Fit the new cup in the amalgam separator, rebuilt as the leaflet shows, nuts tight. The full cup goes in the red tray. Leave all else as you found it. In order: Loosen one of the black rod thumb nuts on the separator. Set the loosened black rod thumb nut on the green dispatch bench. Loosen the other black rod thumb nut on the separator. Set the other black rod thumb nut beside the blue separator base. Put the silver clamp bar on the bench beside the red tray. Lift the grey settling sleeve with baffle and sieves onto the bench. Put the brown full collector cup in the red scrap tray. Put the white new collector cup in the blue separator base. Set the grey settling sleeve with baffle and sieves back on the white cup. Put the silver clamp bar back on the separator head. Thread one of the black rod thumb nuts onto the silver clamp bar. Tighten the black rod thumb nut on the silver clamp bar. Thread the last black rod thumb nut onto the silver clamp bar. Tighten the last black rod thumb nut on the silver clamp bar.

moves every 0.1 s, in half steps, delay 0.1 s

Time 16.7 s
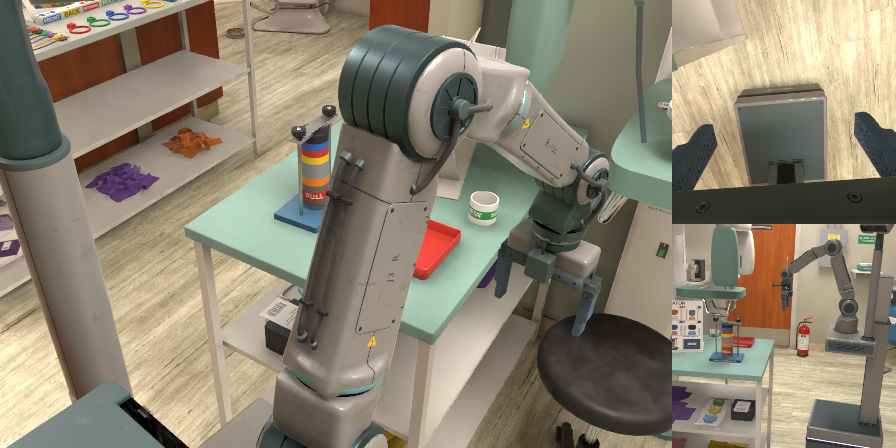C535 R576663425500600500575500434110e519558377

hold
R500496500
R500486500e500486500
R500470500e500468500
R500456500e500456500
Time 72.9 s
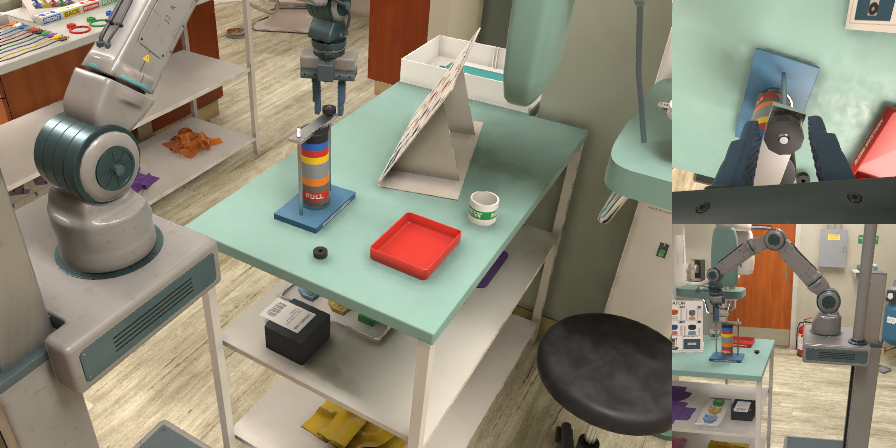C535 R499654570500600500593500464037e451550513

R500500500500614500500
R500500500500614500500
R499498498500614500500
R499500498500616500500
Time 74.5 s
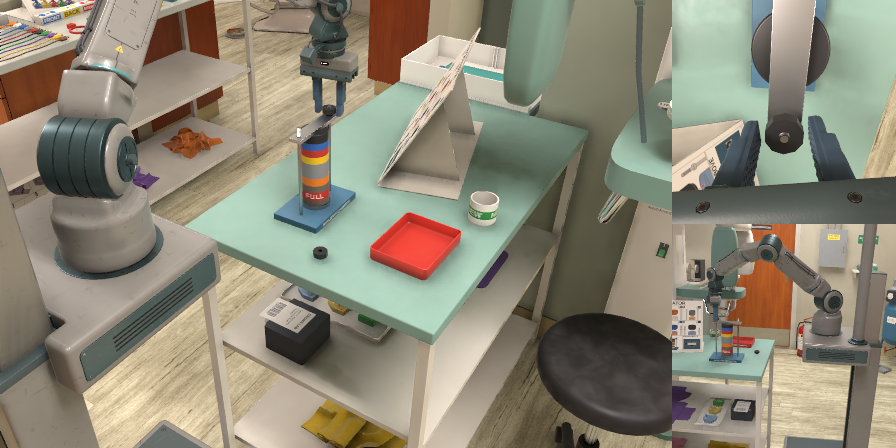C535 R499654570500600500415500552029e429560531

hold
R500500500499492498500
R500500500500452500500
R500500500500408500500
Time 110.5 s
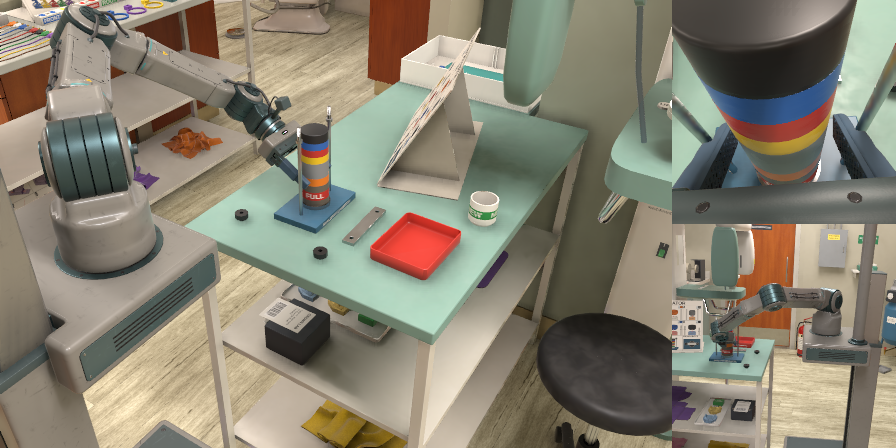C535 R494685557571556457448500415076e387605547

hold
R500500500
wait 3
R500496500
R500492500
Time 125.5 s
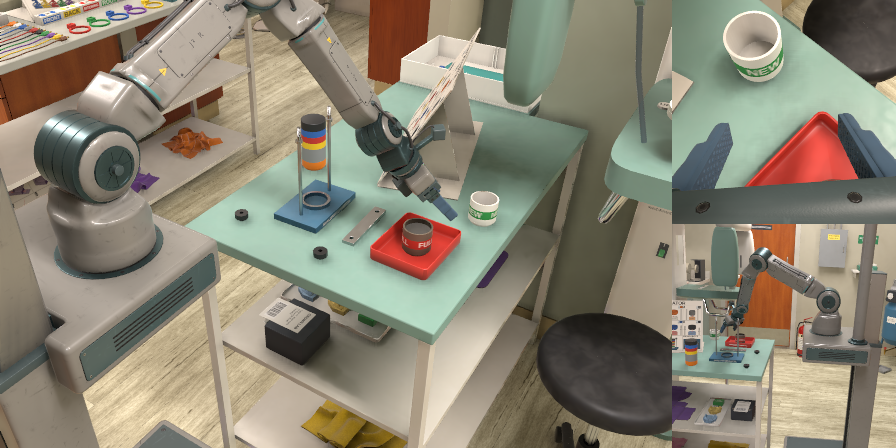C535 R562688535562577516525500403084e468574522

R549508542
R531504526502496499500
R512502512
R503500503
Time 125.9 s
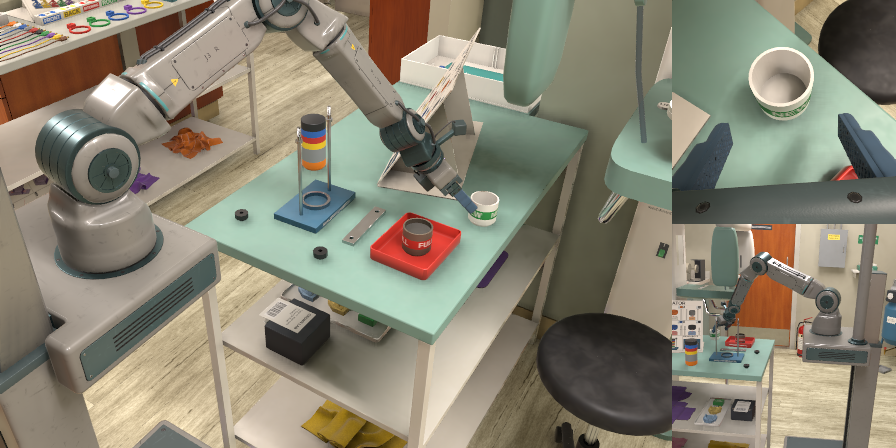C535 R571690543561577519529500404084e478580517

hold
R500500500
hold
R505504502
R512508503
R523516503
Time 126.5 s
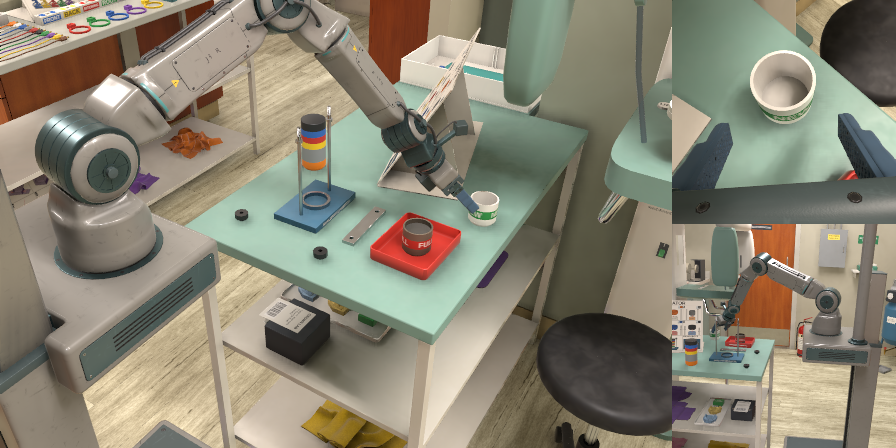C535 R572690544561577519529500404084e479581517

R533522505
R539526509
R539528509
R534524509
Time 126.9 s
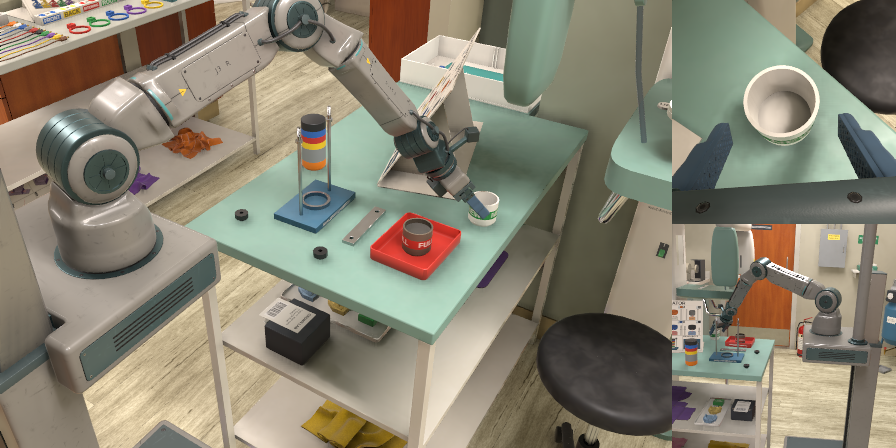C535 R580696546561577519529500404084e486588513

R527520508
R520514507
R513510505
R507504501
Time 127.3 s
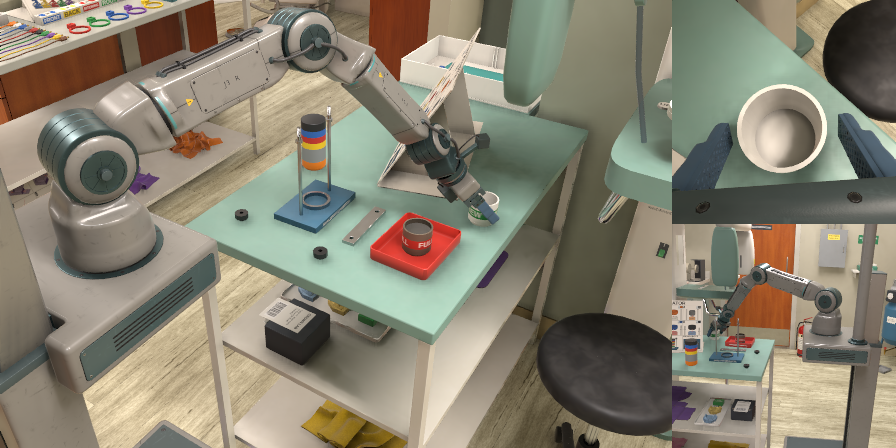C535 R584699547561577519529500404084e489593511

hold
hold
R500500500500500500461
R500500500
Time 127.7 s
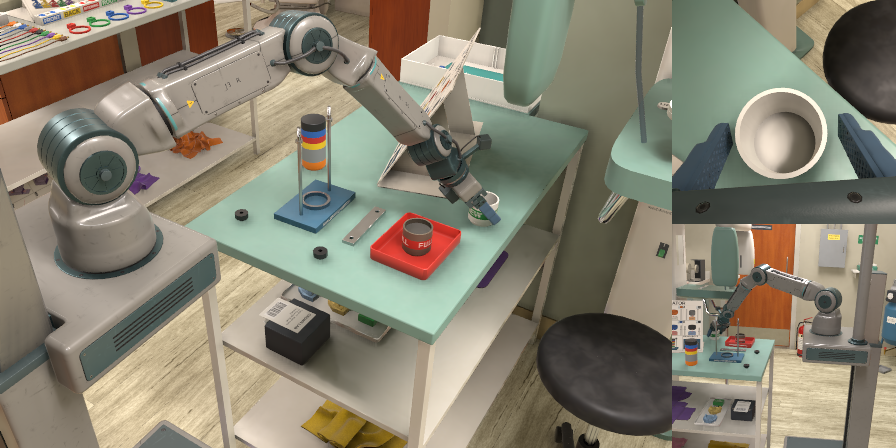C535 R585699547561577519529500404063e490594511

hold
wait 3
R498488501
R496474502
R487456501
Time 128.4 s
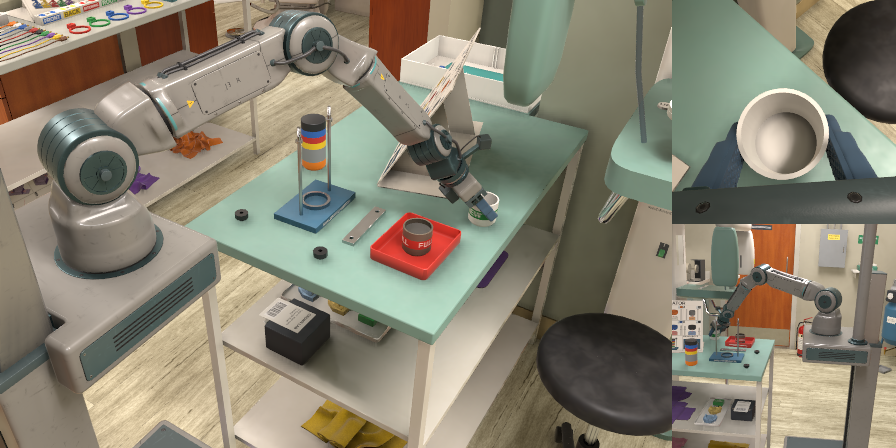C535 R585698547561577519529500404057e489592511

R473448498500504500500
R452438499499510498500
R434436498499514498500
R421434499500516500500
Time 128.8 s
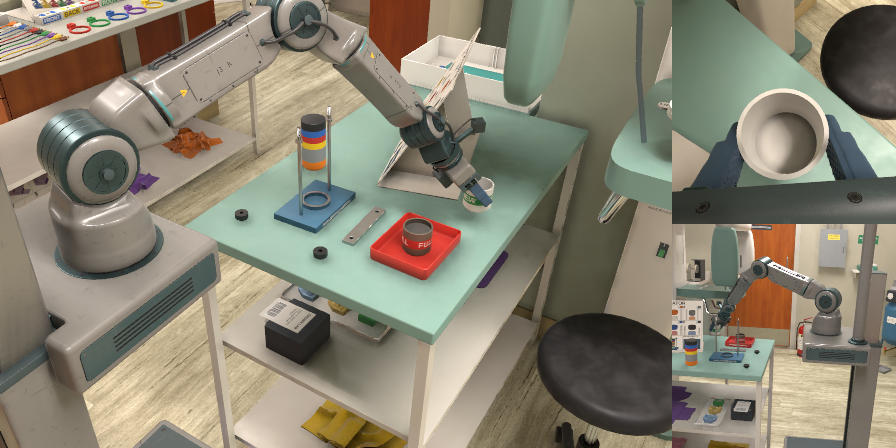C535 R577686547563576517525500403057e478579517

R418434496498516501500
R416434501498516501500
R414436513498518501500
R415438526500518500500
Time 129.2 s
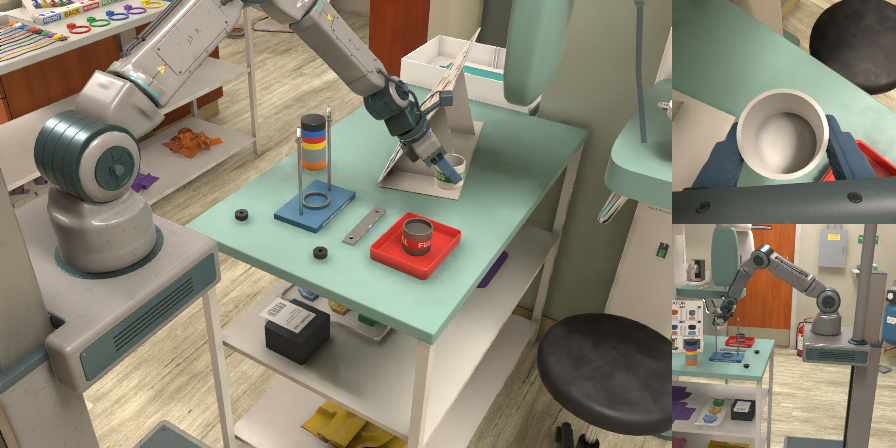C535 R560673547564576509514500401057e459566524

R419440535500518500500e414460517
R423442544498516501500e420466512
R427442553498516501500e426474510
R428446561500516500500e430482510
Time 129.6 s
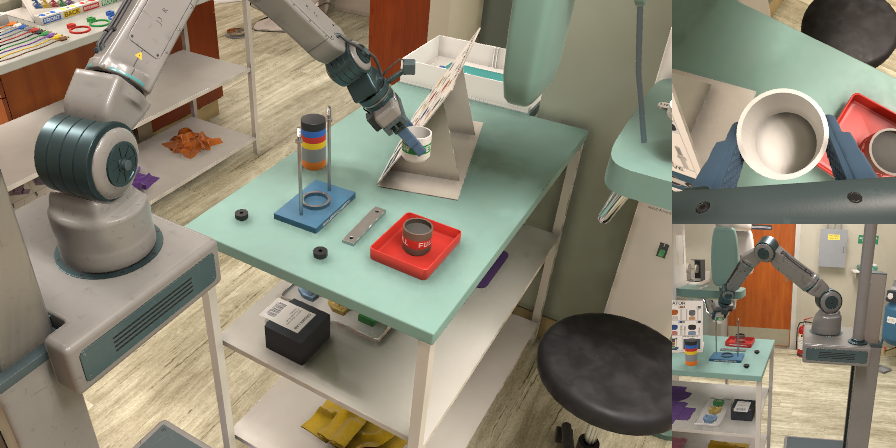C535 R543660555564577502502500400057e441558526

R431448567500516500500e439488511
R434450570500514500500e448494511
R438454573500514500500e455502513
R437458575499514498500e461508515
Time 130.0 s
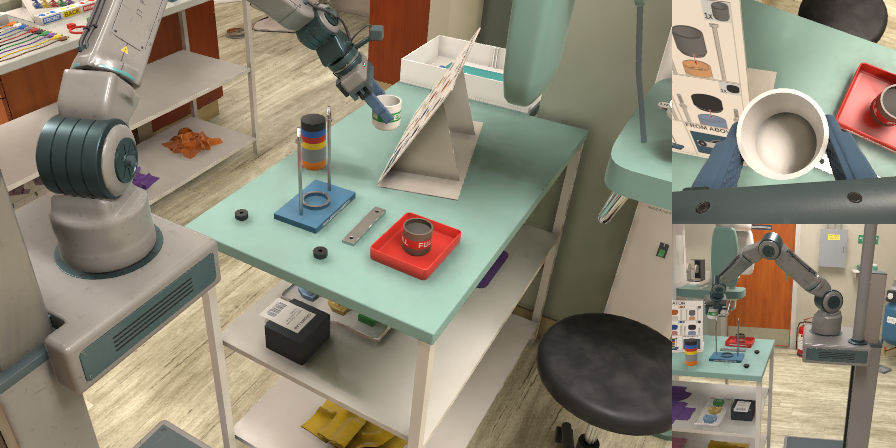C535 R528649569564577495491500400057e430557528

R435458578499514498500e466514517
R432464575500514500500e467520521
R427474568500516500500e467526525
R422492555500520500500
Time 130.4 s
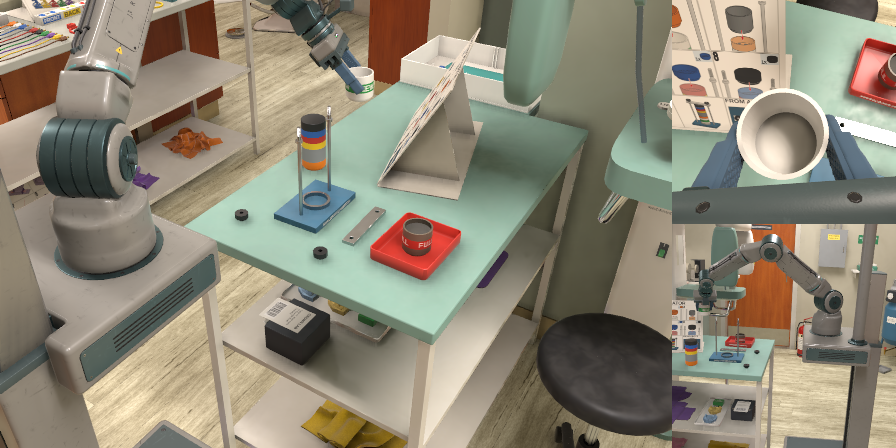C535 R513641584563577488480500402057e422561533

R416512538500520500500
R420540511500520500500
R428560485500520500500
R443576464500518500500
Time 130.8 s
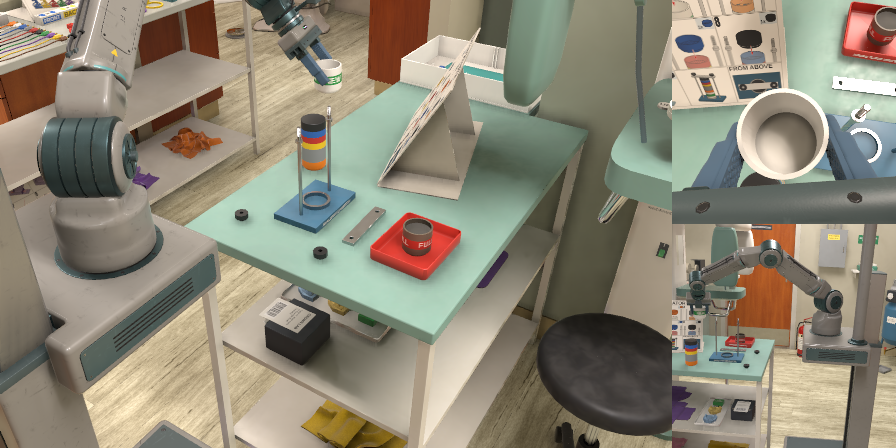C535 R496646590561576478466500406057e414566537

R455582450500514500500
R460586443501512502500
R462586442501512502500
R464586441498512501500
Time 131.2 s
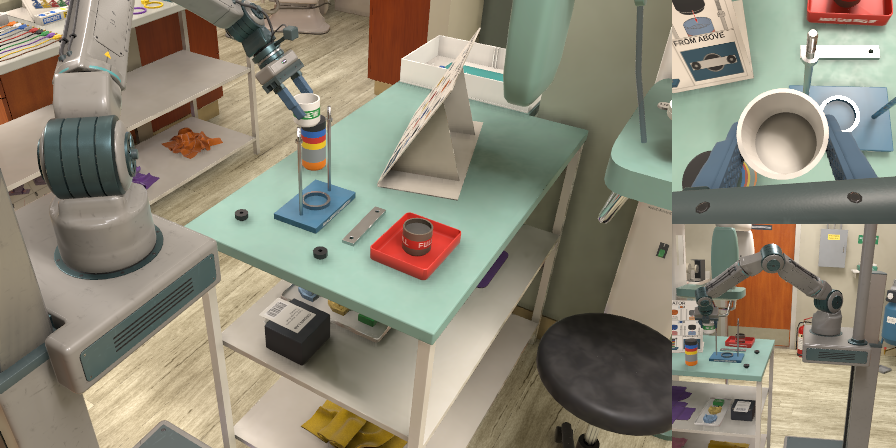C535 R487663579558577472456500410057e407570539

R466584441498512501500
R478578444500510500500
R498568449500508500500
R520556456
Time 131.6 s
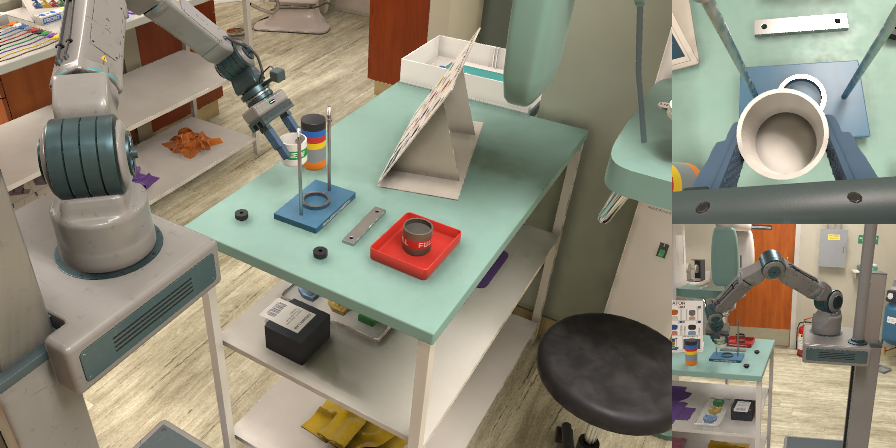C535 R481681567556576467449500414057e403577542

R538544462501502502500
R545532468
R543524473
R534516479
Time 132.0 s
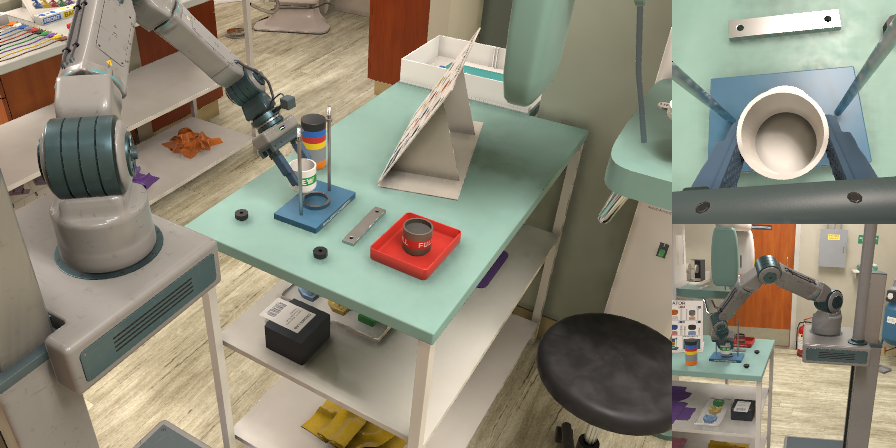C535 R489689560555577466448500415057e409581544

R526508484
R513502490
hold
hold
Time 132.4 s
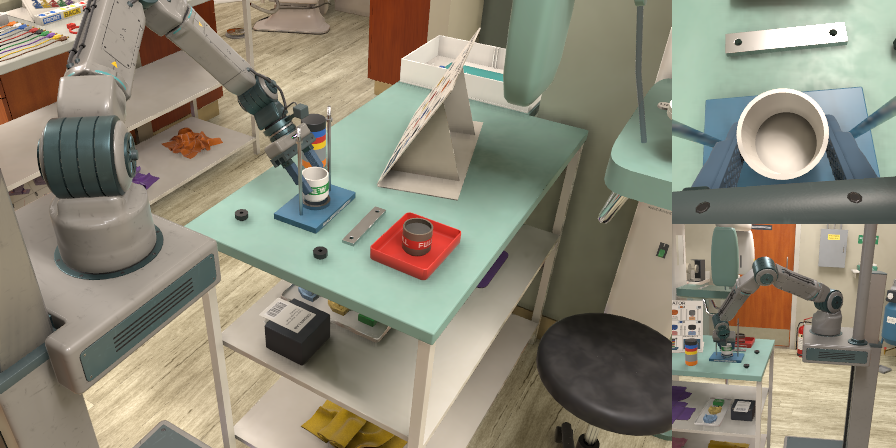C535 R493691557555577466448500415057e411582545

hold
hold
R502504499
R502506499
R502510499
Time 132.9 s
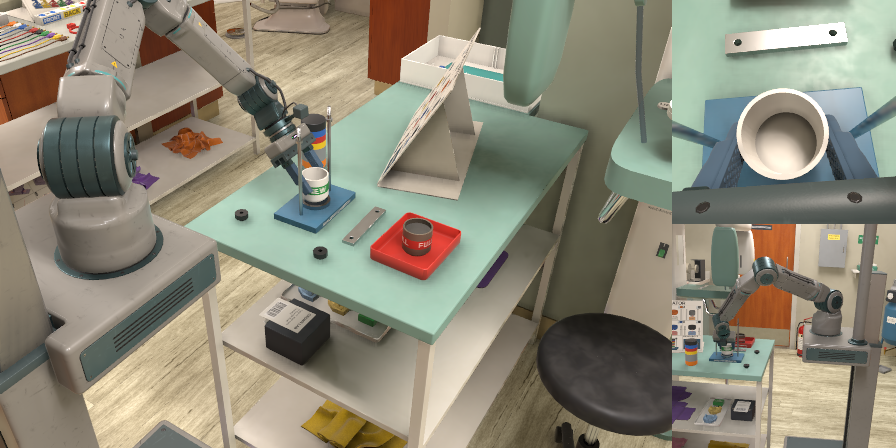C535 R493692557555577466448500415057e411582545

R500510500
R500512500
R500510500
R500510500
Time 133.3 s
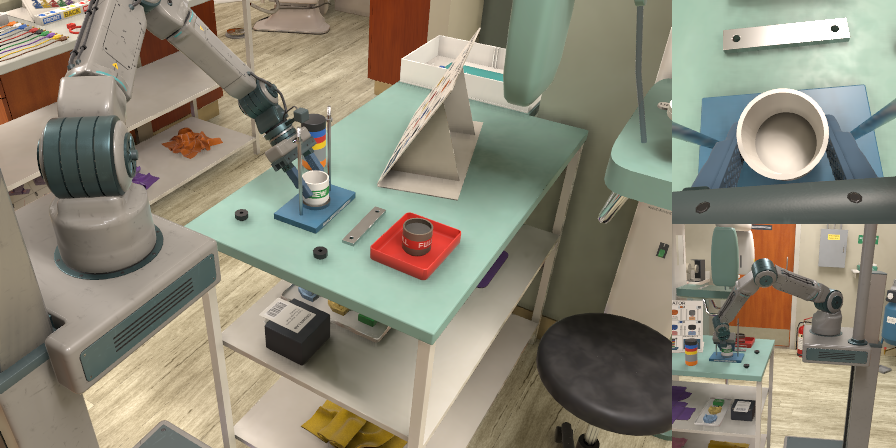C535 R494694557555577466448500415057e411584546

R500508500
hold
hold
R500500500500500500500
hold
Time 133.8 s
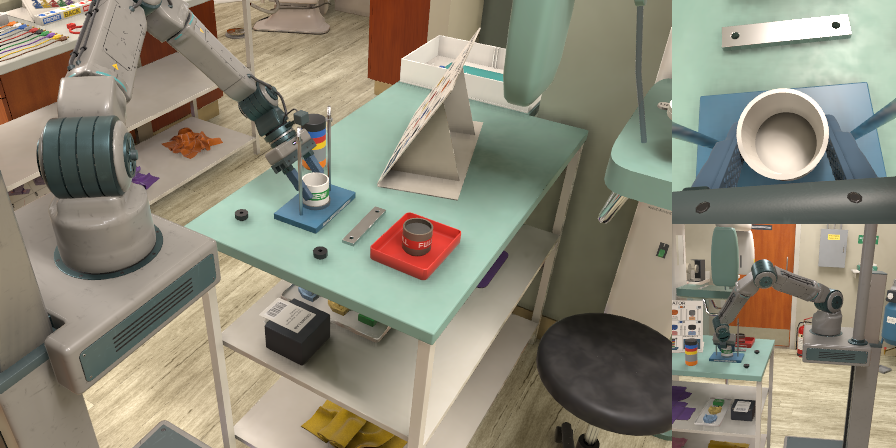C535 R494695557555577467448500415057e411585546

hold
hold
R500500500500500500516
hold
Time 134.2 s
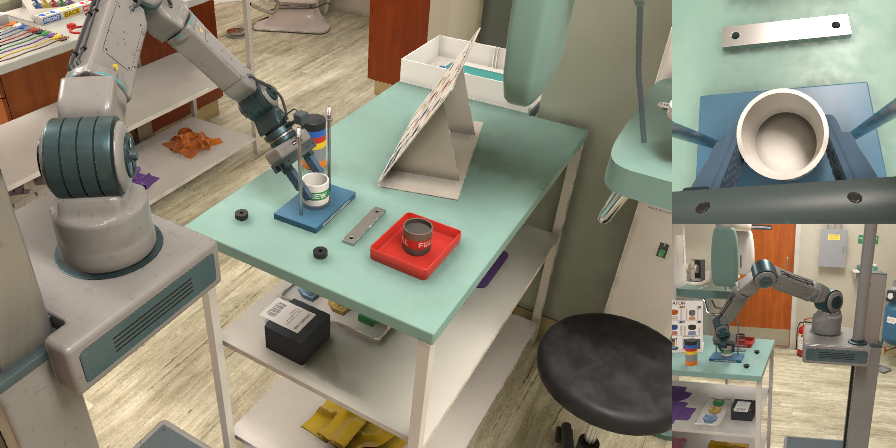C535 R494695557555577467448500415060e411585546

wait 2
R498498501
R490494507
R476484515
R459466526
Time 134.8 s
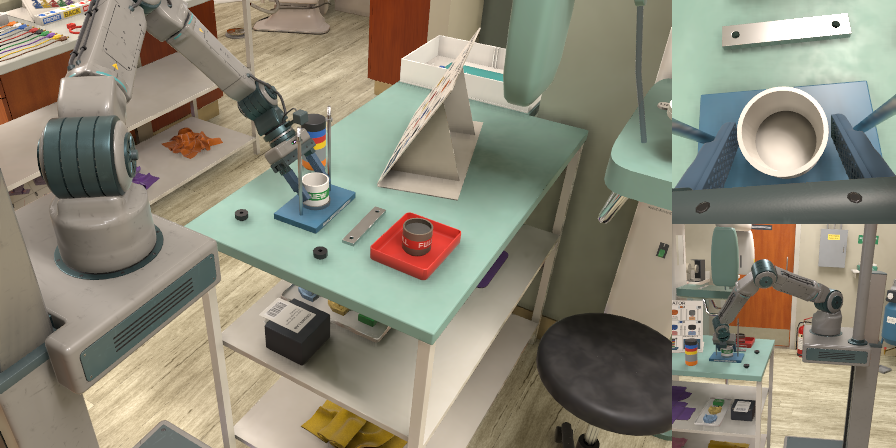C535 R492694558555577467448500415073e409584545

R448454536499494498500
R443454540496484495500
R447464544494472492511
R462482553494460487500
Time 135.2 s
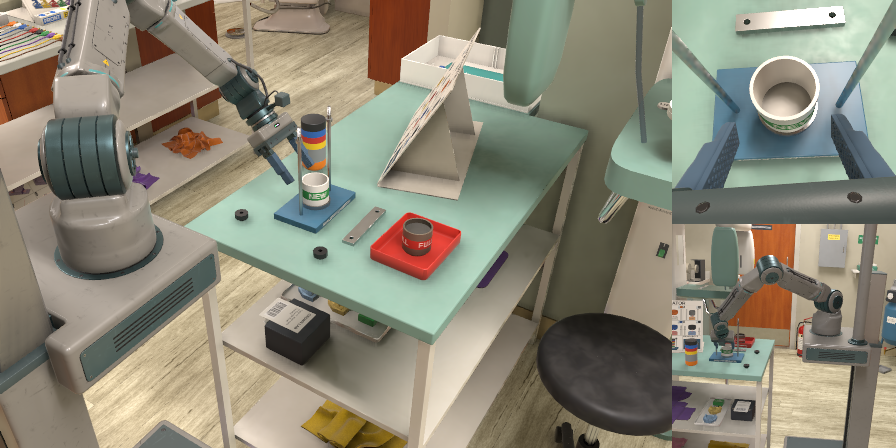C535 R481685565559575470455500411073e398579542

R477502564496454486500
R489526581497450488500
R496540593498450490500
R500546591499450487500
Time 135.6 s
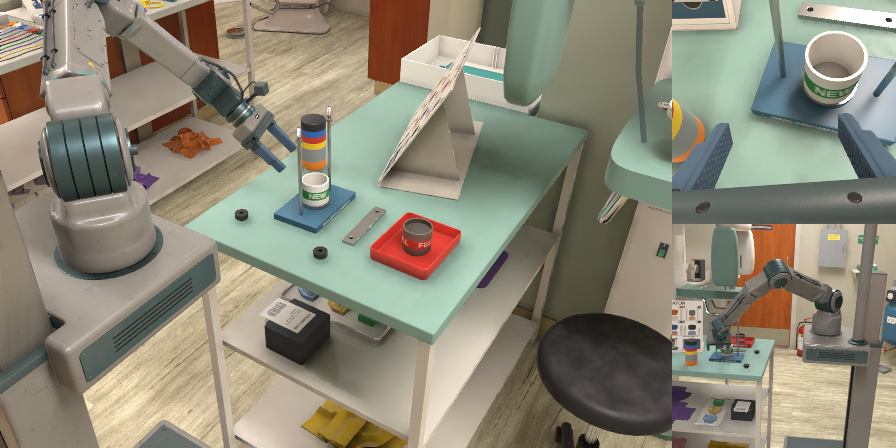C535 R476686578571569488483500401084e389584542

R498544586500452485500
R494538572501456482500
R492528558504464483500
R494518537503474488500
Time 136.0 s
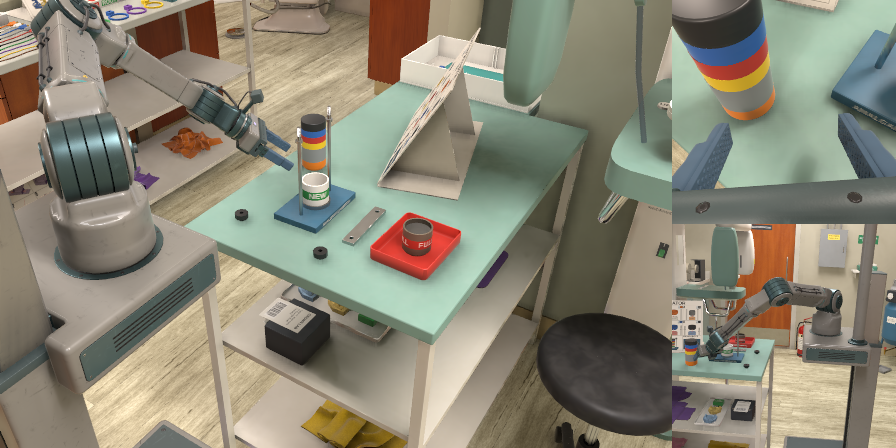C535 R475696597579560516520499402084e378606544

R496510521503484492500
R499506509
R501502502
hold
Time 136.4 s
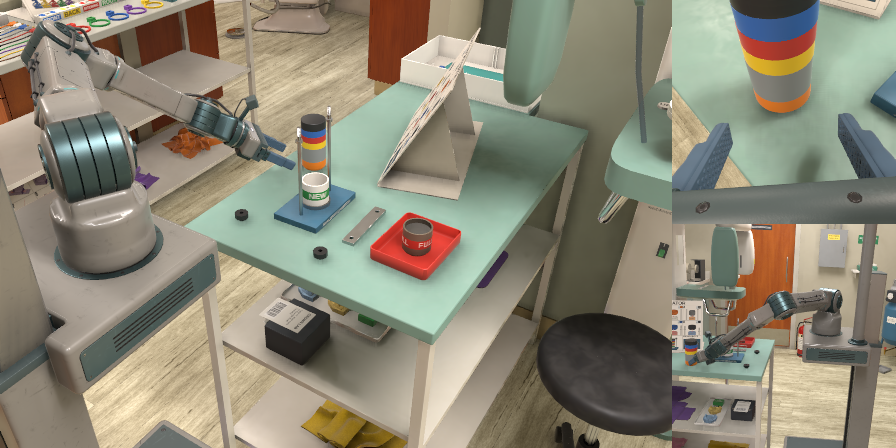C535 R475698601579556524529500404084e374611543

hold
R507500501
R517502504
R532506508
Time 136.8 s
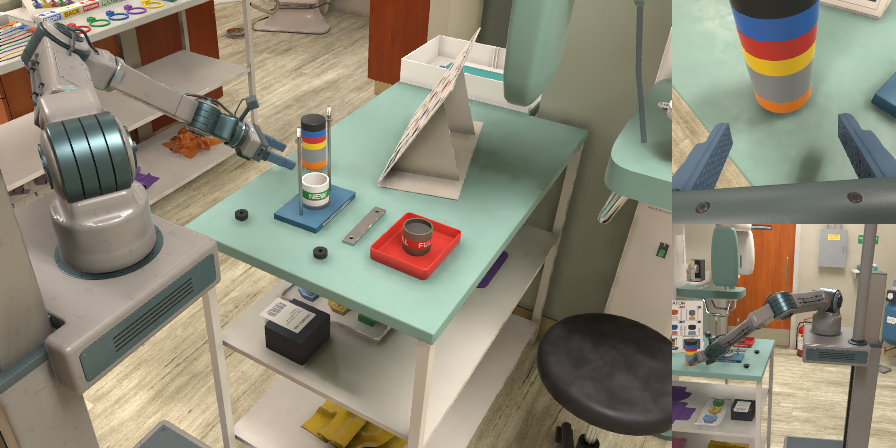C535 R476698602579556524529500404084e376612543

R542510510
R548514514
R549514514
R544512512
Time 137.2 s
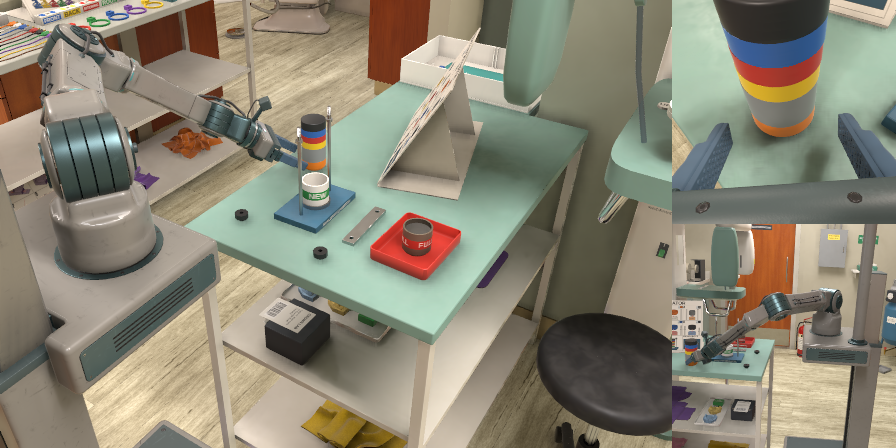C535 R483699604579556524529500404084e382614546

R534510509
R525508507
R518506505
R510502502
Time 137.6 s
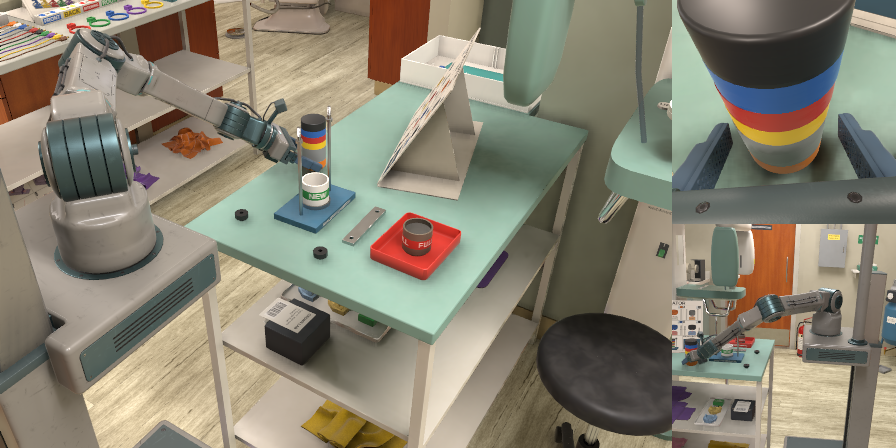C535 R491702606579556524529500404084e390617548

hold
hold
R500500500500500500461
hold
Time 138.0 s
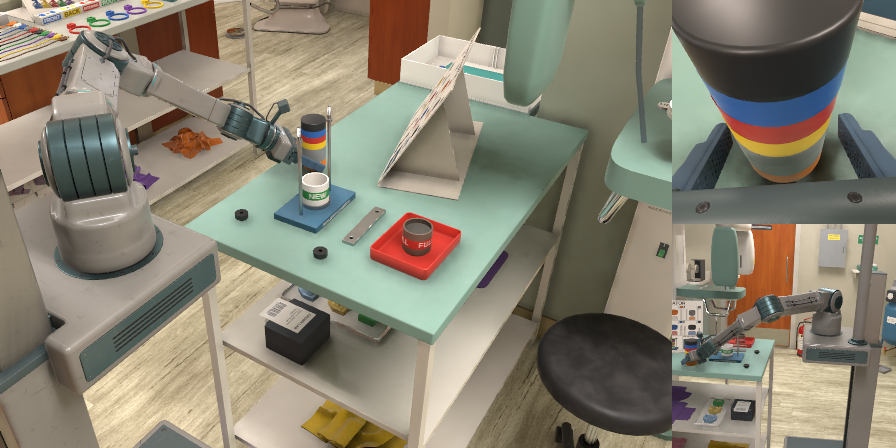C535 R492702606579556524529500404075e390617548

R500500500
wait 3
R500496500
R500492500
R500486500
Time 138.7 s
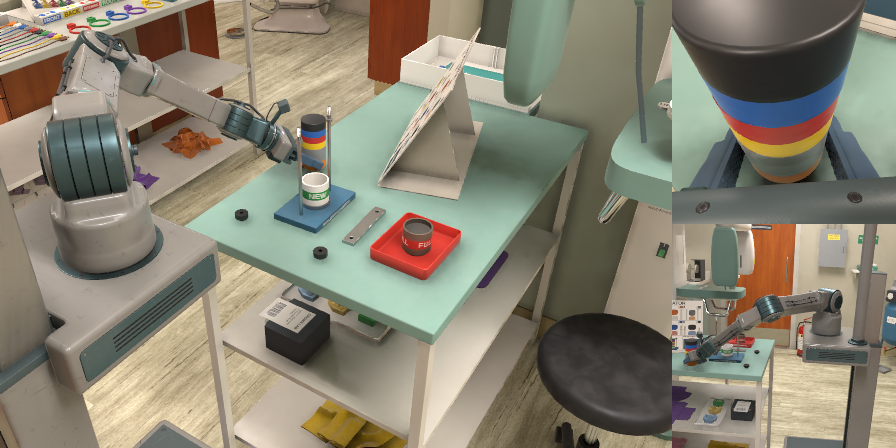C535 R492702606579556524529500404059e390617548

R500482500
R500482500
R500486500
hold
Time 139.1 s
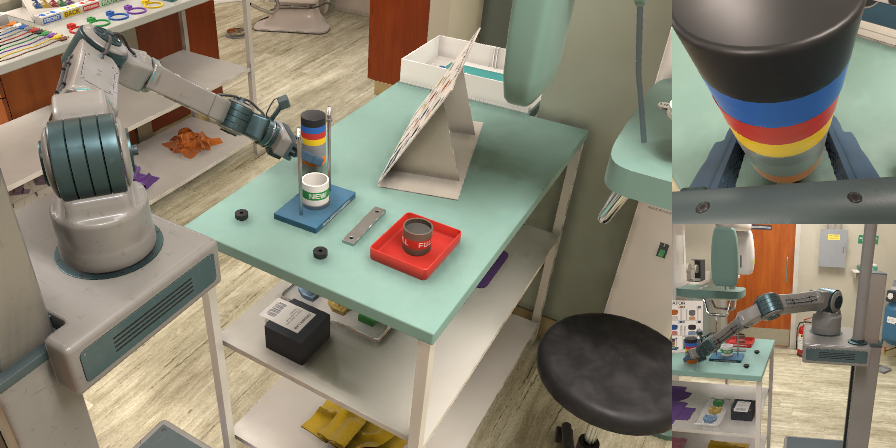C535 R492699606579556524529500404059e390614548

hold
hold
R497494493500504500500
R493490483500510500500
